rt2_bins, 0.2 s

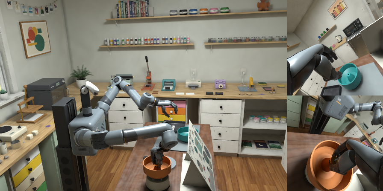R 551 -289 139, 1 1 -100, -62 78 0, 22, tips 16 26 123, 25 66 125, 6 64 124, -14 43 56. L 617 187 248, 45 8 -89, -87 -18 -46, 44, tips 17 -17 123, 26 -77 124, 6 -77 125, -15 -78 121. Base. Camera 688 -1488 943, -15 94 -31, 99 15 -5

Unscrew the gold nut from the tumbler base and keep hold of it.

0 128 128 128 128 128 126 232 128 119 130 129 135 130 128 130 129 128 127 129 128 128 128 128 128 128 139 128 128 128 128 128 128 128 128 128 128 128 128 128 128 128
